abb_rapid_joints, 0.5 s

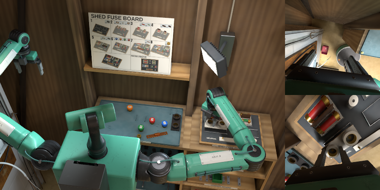R joints 102 78 -97 105 -86 94 -122, 509 -487 76, 0 1 -100, -51 -86 0, 41. L joints 150 63 -123 89 115 -112 24, 499 476 342, 0 0 -100, 0 -100 0, 110. Torso joints 496. Base. Camera -673 -312 1387, 71 12 -69, 15 -99 -2
T_ROB_R: MoveAbsJ [102.2,78.4,-96.6,105.4,-86.0,94.3,-122.1], vmax, fine, tool0;
T_ROB_R: g_MoveTo 41.4;
T_ROB_L: MoveAbsJ [150.0,62.7,-122.9,89.3,115.2,-112.3,23.9], vmax, fine, tool0;
T_ROB_L: g_MoveTo 110.0;
Set_torso [496.5];
Set_base [0.0,0.0,0.0];

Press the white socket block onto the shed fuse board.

T_ROB_R: MoveAbsJ [100.7,78.6,-97.0,105.1,-87.1,92.6,-122.6], vmax, fine, tool0;
T_ROB_R: g_MoveTo 31.4;
Set_base [0.0,0.1,0.0];
